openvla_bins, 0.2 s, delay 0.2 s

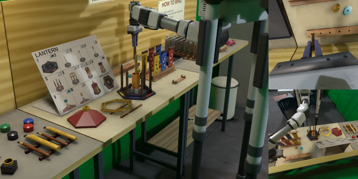R 4 -274 2083, 0 92 39, -46 34 -82, 11. Base. Camera 677, 0 -93 -38

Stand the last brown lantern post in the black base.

126 139 95 128 128 128 0 128 128 128
